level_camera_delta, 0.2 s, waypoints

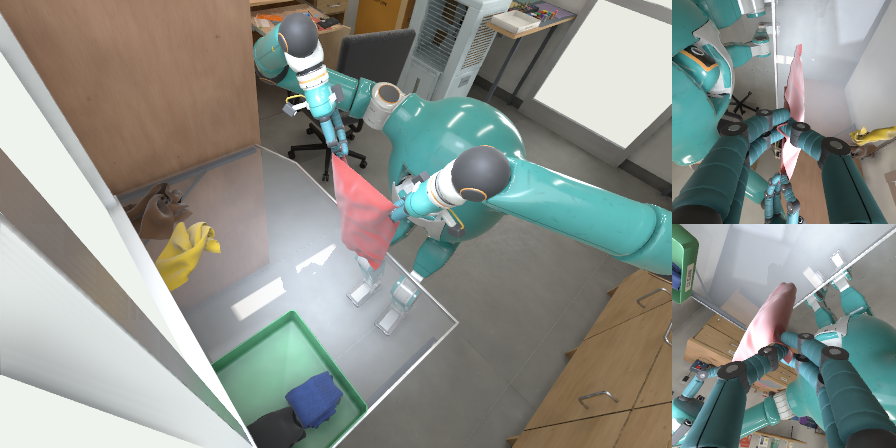R 62 457 573, 43 87 -25, 11 23 97, 0, tips 0 -4 145, 12 5 148, -12 2 146. L 189 473 423, -15 88 46, -78 18 -60, 0, tips 0 4 146, 12 -2 146, -12 -5 148. Base. Camera 1574, 9 78 62, 99 -12 0

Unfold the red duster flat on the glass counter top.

R500504503495486501500t500522487i500480489m500483490 L503494503496502494500t500476486i500517491m500521489 B500500500
